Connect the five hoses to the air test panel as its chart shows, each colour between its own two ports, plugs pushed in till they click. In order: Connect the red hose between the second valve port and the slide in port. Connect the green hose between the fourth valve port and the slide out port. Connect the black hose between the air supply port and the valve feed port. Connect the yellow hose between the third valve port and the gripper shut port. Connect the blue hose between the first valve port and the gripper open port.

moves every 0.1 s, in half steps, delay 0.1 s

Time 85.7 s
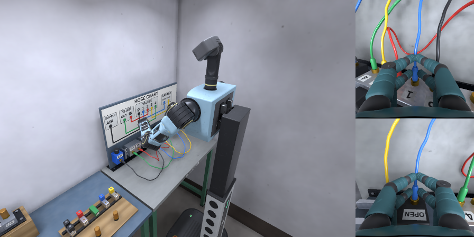C527 R496703581507600496448500415000t518498631i519509631m481512630r481489630e563643556 L460703530527593525447536424000t519507631i519495631m481490630r481513631e470640445

hold
hold
hold
R502498498t500516490i500473483m500474486r500524486 L502500498t500482489i500527482m500526485r500473485
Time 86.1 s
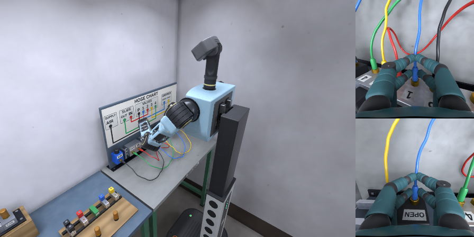C527 R496703581507600496447500415000t518498631i519509631m481512630r481489630e564643556 L460703530527593525447536424000t519507631i519495631m481490630r481513631e470640444

R500498498t500501496i500489492m500489494r500510494 L500498498t500496496i500510493m500511494r500488494
Rt500484500i500509499m500506500r500492500 L498498498t500513500i500488499m500492500r500506500
R500494498t500478501i500517500m500513501r500486501 L500496498t500518500i500479500m500485500r500513500
R502484498t500479501i500520501m500515501r500485501 L498482492t500519501i500478501m500484501r500514501
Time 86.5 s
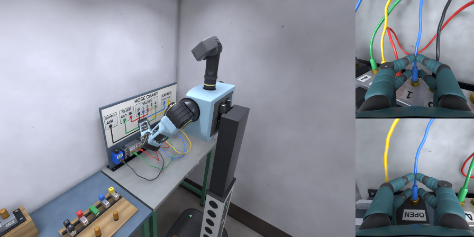C527 R496703581507600496447500415000t518493629i519508629m481513630r481487630e564643556 L460703530527593525446536424000t519509630i519494630m481488630r481514630e470640444

R503472495t500489501i500513501m500510501r500490501 L499468484t500510500i500486501m500489501r500513501
R510456490503502503500t500497500i500505500m500504500 L505448468499494504500t500503500i500495500m500496500r500511500
R518444480506508507500r500499500 L514434450498490509500r500504500
R535436464511518514500 L525424425498478517500r500499500
